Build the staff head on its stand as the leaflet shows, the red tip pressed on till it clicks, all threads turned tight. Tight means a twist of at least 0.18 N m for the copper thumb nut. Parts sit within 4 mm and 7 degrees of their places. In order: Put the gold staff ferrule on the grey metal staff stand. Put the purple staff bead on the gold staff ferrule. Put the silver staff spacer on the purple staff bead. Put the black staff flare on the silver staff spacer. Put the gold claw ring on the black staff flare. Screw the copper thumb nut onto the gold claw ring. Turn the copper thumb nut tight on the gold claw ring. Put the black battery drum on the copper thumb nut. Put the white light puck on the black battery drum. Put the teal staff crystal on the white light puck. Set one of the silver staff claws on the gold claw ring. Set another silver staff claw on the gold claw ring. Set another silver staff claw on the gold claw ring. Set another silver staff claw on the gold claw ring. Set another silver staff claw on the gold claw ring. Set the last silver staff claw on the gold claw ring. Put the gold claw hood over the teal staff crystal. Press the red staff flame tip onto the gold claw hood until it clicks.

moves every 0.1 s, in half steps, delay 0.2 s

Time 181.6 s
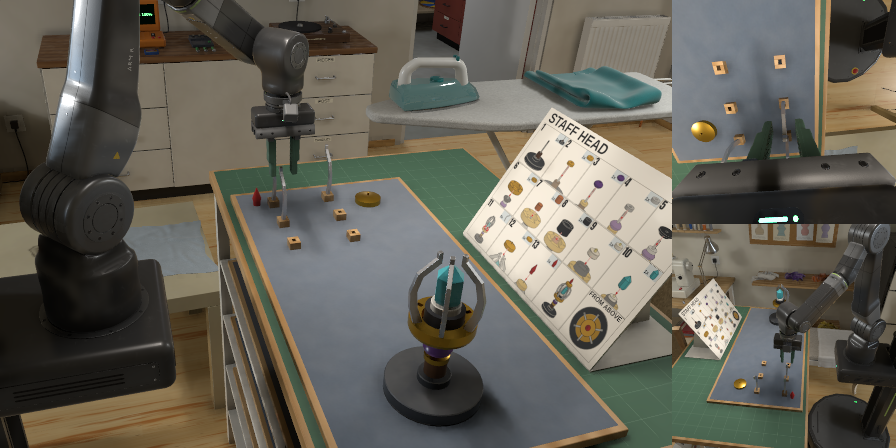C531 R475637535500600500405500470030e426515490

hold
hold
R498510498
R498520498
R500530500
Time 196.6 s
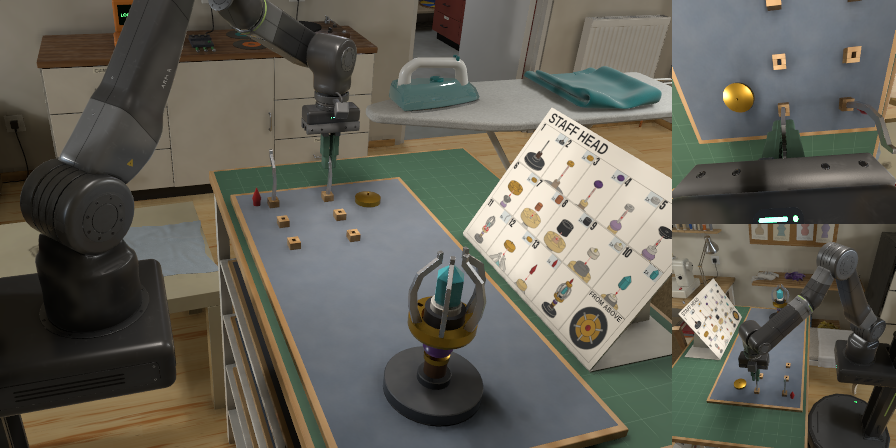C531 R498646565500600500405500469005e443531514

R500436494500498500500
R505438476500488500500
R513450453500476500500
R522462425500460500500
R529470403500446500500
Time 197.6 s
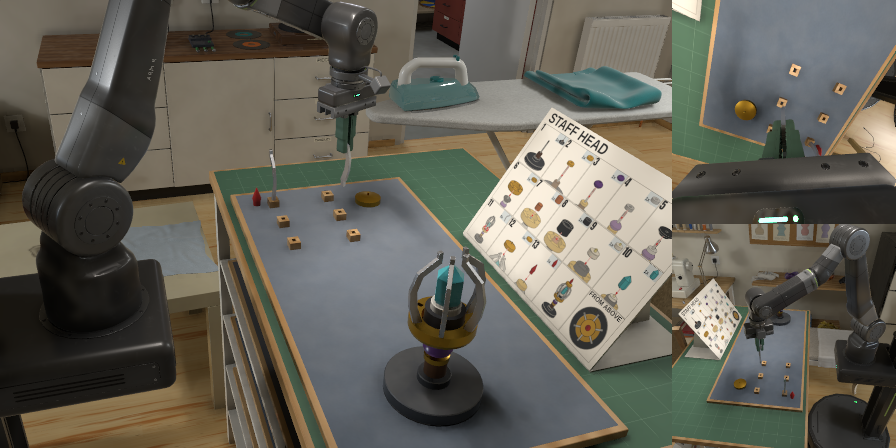C531 R506626536500600500436500423005e439519491

R532480392500438500500
R532480392500440500500
R532480392498440500500
R532480394498438500500
R532480394498438500500
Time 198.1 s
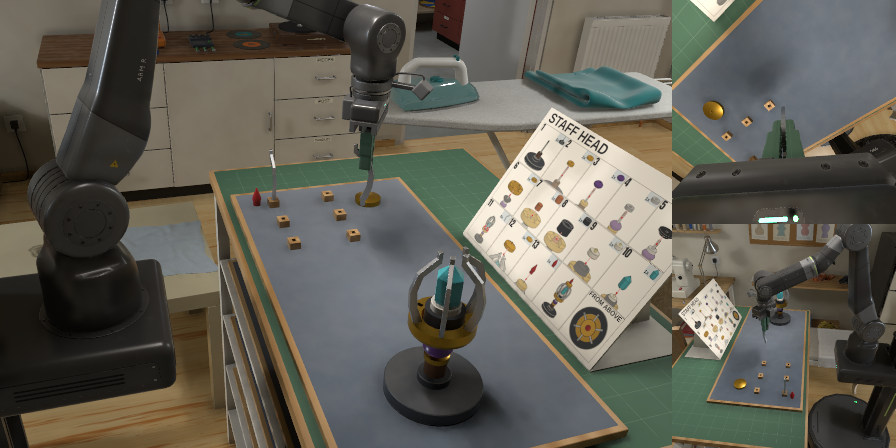C531 R515620507500600501487501401005e439516479

R532480392500440498500
R532480392500440498500
R532480394498438500500
R534480394498438500500
R534480394498438500500
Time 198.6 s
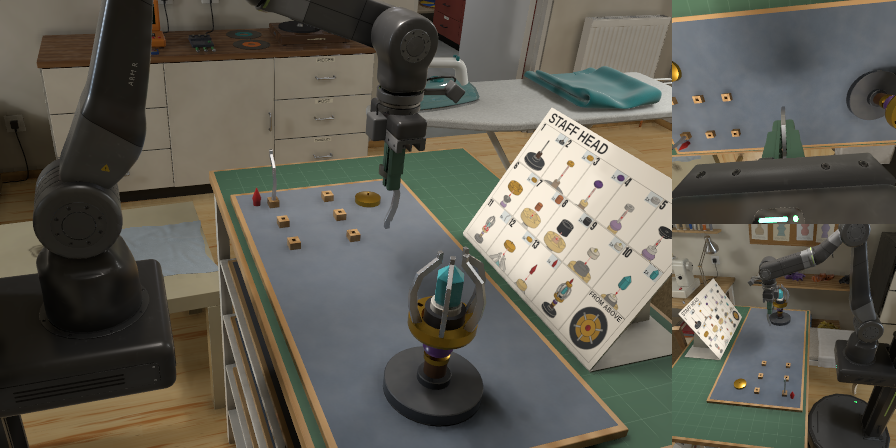C531 R524615478500600501543501410005e442515469

R532480394498440498500
R532482396498440500500
R532482396498440500500
R529486399500440500500
R525492407500446498500
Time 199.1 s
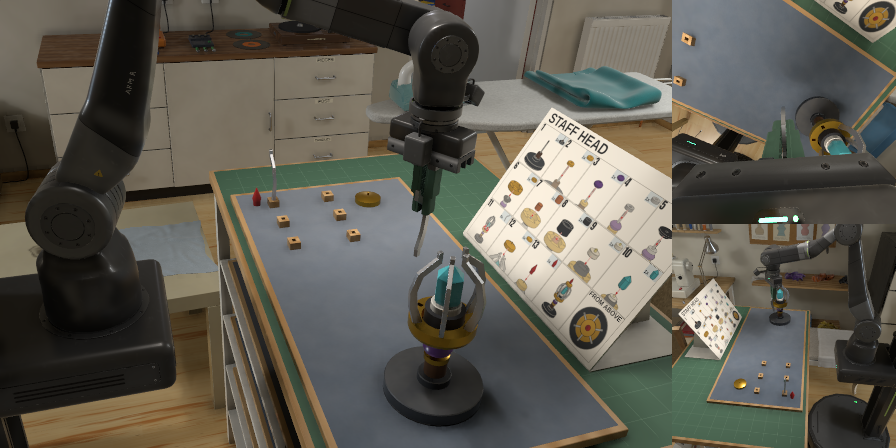C531 R532611449500600500584501446005e448518461

R518506433498462498500
R510516460498476500500
R505512486
R500504498
hold
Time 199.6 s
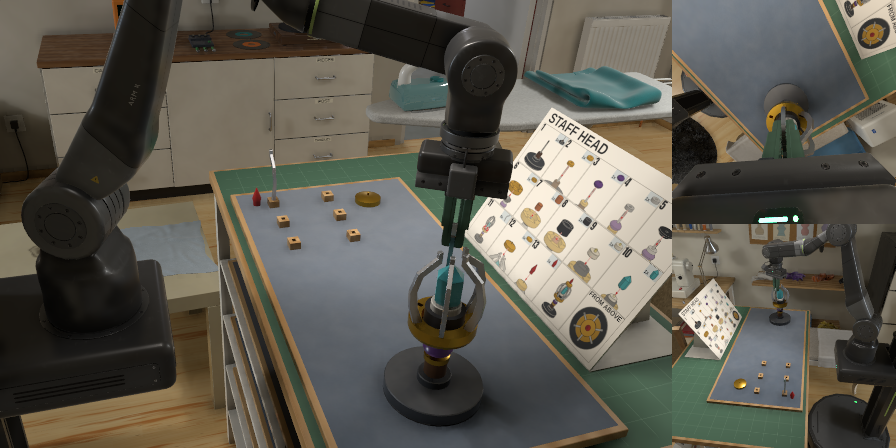C531 R538612431500600500598500480005e455521455

hold
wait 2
R496498502
R496498504
R496498504
hold
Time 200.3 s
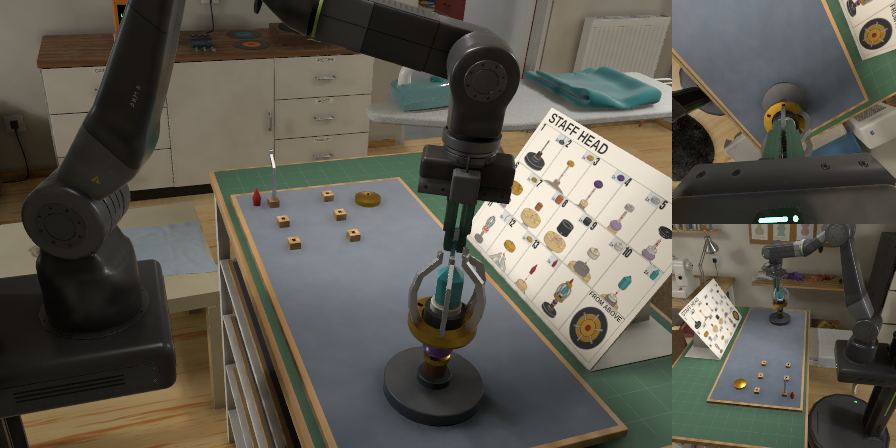C531 R538612431500600500598500480005e455521455

hold
R498500502
R498504502
R498508502
R498510502
R498510502
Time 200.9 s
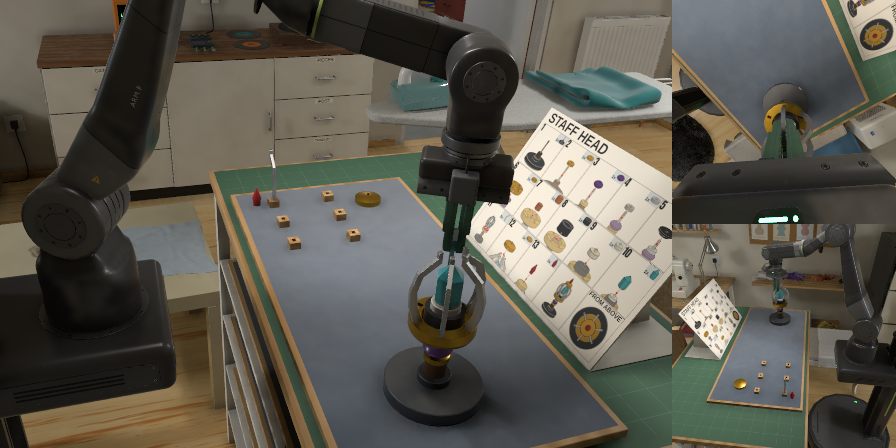C531 R538613432500600500598500480005e455521455

R498508500
R496510502
R496510502
R496510502
R498510502
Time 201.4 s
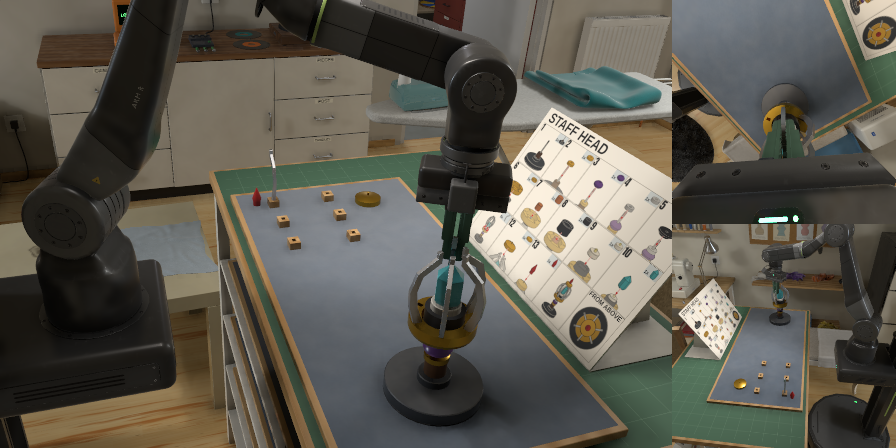C531 R538616432500600500598500480005e456521455

R498508502
hold
hold
R498498502
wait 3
R498498502500500500513
hold
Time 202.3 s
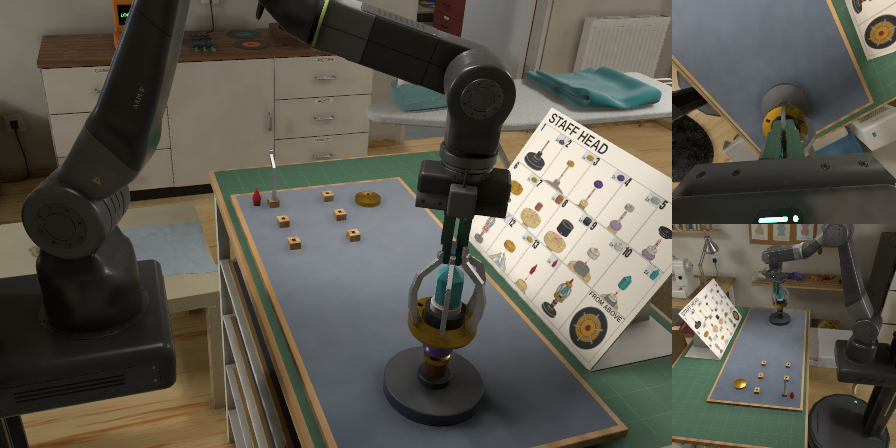C531 R538617432500600500598500480005e456522455

hold
hold
hold
hold
hold
hold
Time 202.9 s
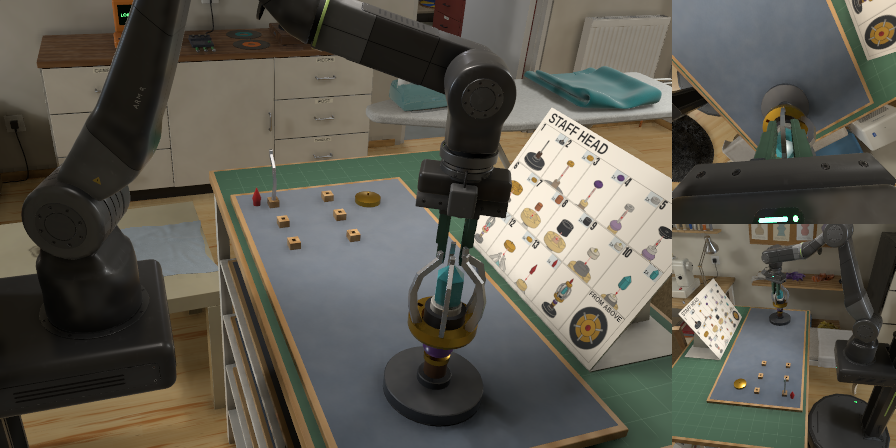C531 R538617432500600500598500480018e456522456

hold
R496480500
R496458502
R492430508
R487414517500498498500
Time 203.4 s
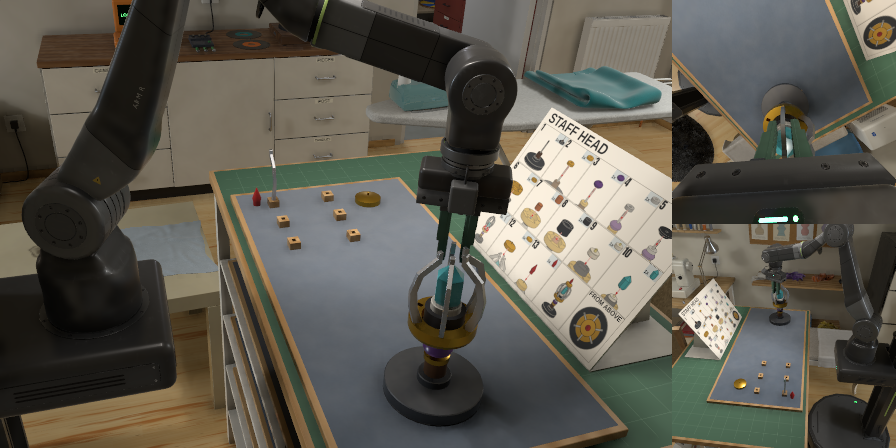C531 R538615432500600500598500480018e456521456

R476428539500494498500
R465456560500492500512
R454490578500492502500
R447512589502490500500
R443526595502488500500
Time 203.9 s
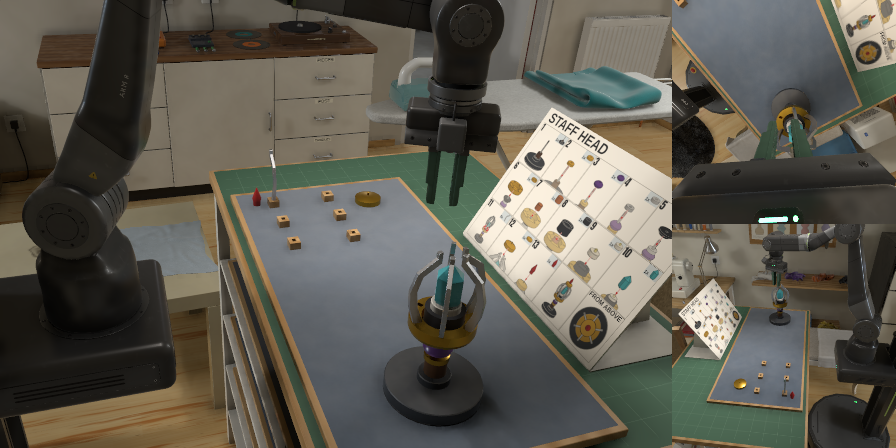C531 R531599444500600500599500485030e443516460

R443530595500488500500
R443530595500488500500
R445528595500490500500
R445530595502490500500
R445530595502488500500
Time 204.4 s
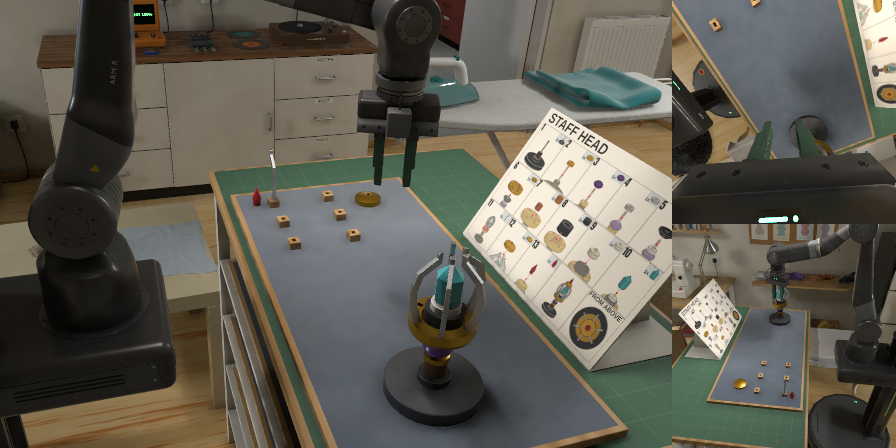C531 R518606467500600500600499495030e433513465

R443530593502488500500
R443530593500490500500
R445530595500490502500
R447530595502488502500
R447530593502488500500
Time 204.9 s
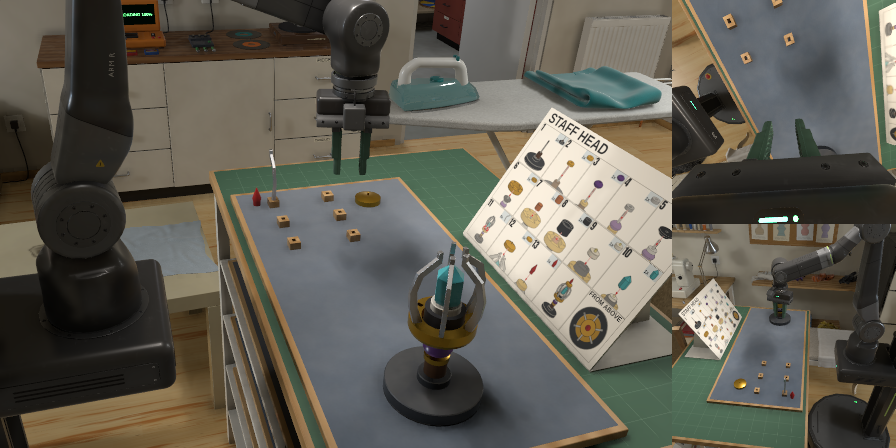C531 R502615495500600499600500506030e425511471

R445530593502488500500
R445530595502490500500
R445532595502490500500
R445530595502488500500
R445530593502488502500
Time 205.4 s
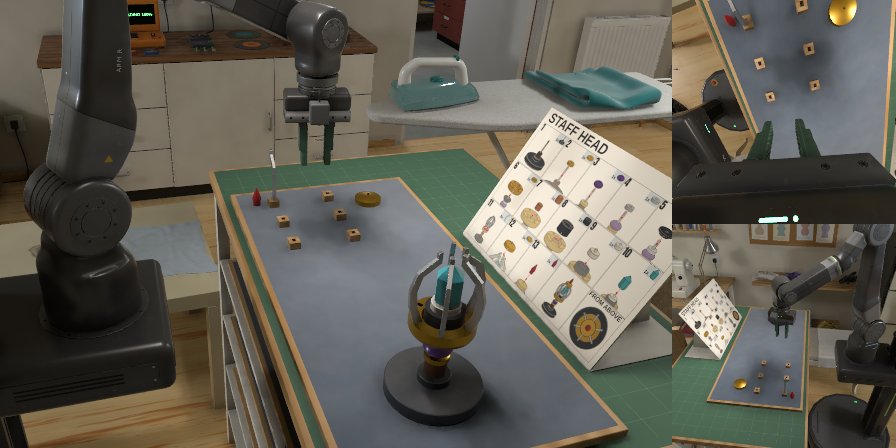C531 R490623518501600500599500515030e424512477

R447530595502488500500
R447530595500490500500
R449530591500490500500
R454532582502490502500
R467528560502492502500
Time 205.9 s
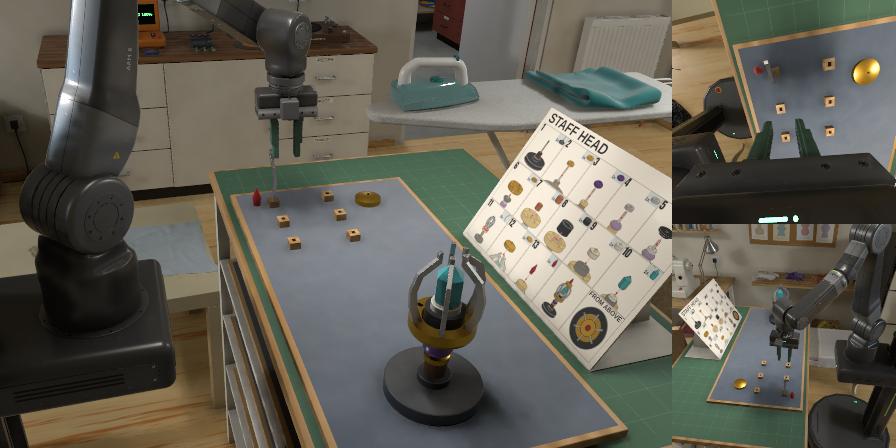C531 R474632546501600499597500526030e424516493

R480524539502496500500
R491512518502498500500
R496504504
hold
hold
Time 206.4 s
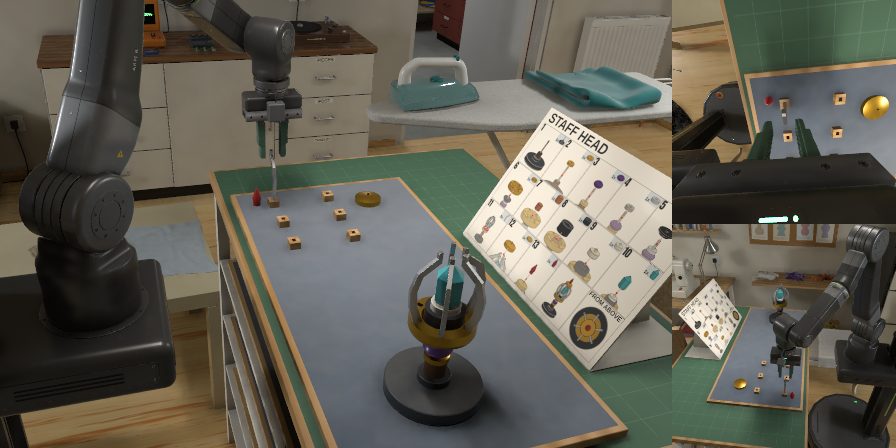C531 R469637556500600500595500530030e425519500

R500498498
hold
R502498496
R502498494
R502498494
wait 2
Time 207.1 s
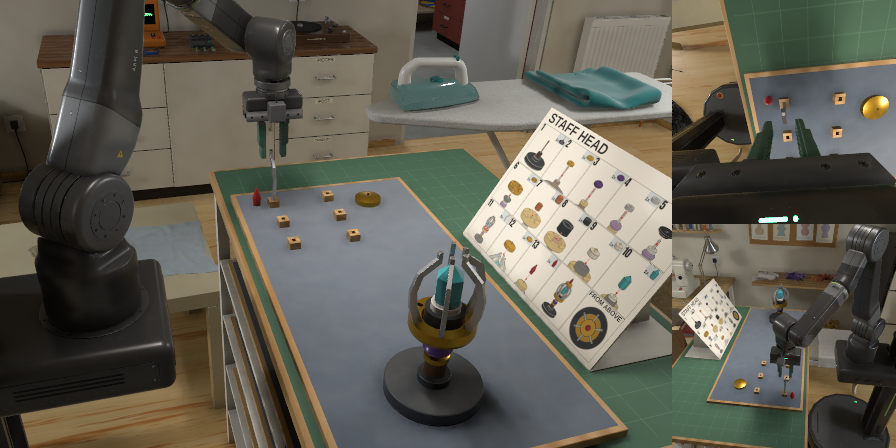C531 R469637555500600500595500530030e425518500

R500510498
R500520498
R500530500
R500534500
R500530500
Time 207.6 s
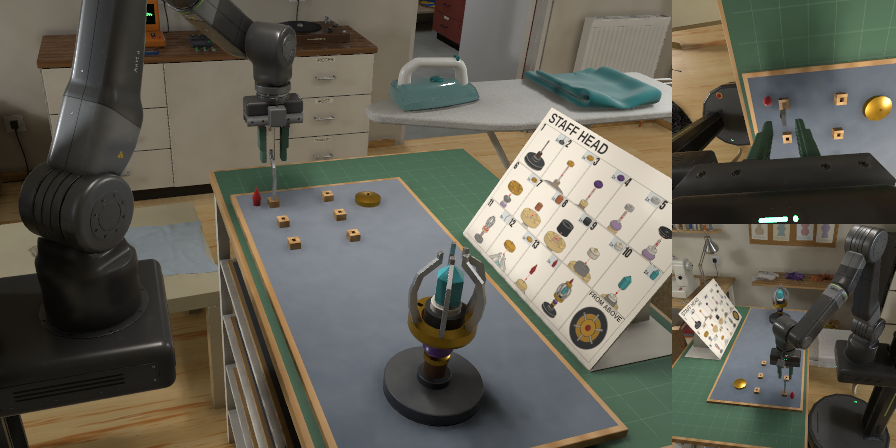C531 R469641555500600500595500530030e426520503

R498522498
R498510498
hold
hold
R500498498500498500470
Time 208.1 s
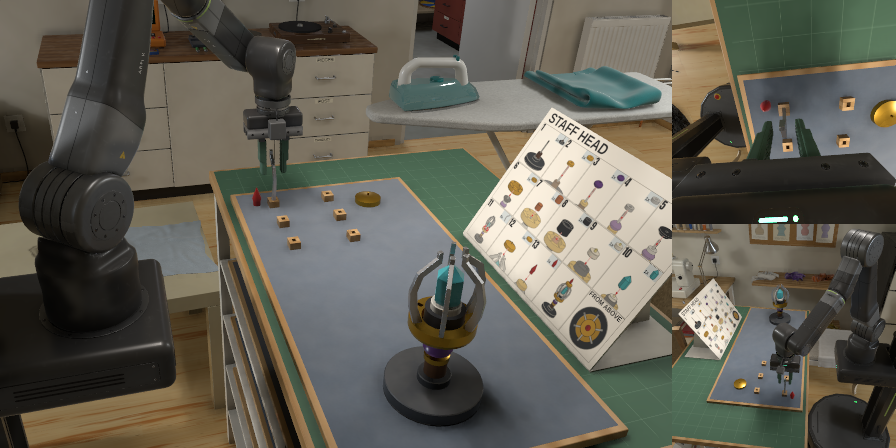C531 R469646556500600500595500530030e427522506

hold
hold
hold
hold
hold
hold
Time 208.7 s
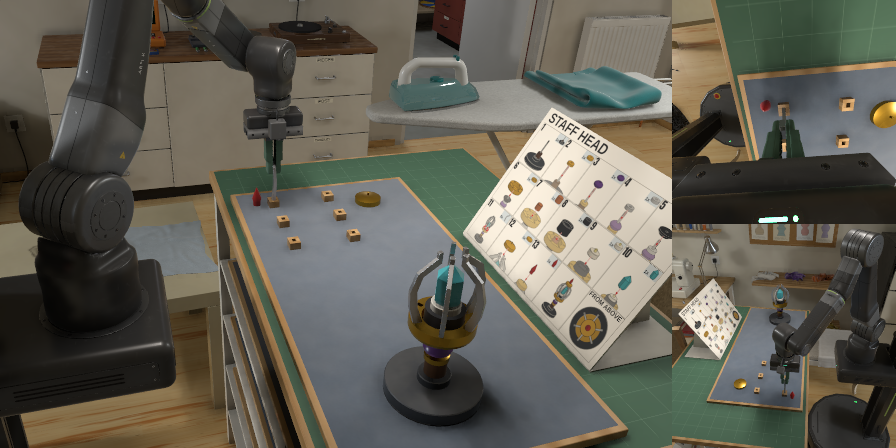C531 R469646556500600500595500531005e427522506

hold
R500486498
R500468498
R498448496
R500438494500502500500
R509440476500514500500
R520450453500526500500
R534462428500542500500
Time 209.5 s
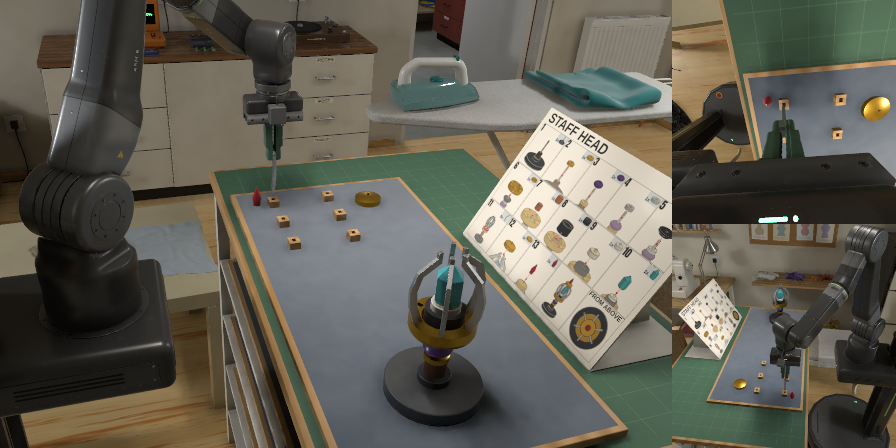C531 R469635555500600500596500529005e424517498

R543472408500554500500
R549476398500558500500
R550478396500558500500
R548480396498560500500
R548482396498560498500
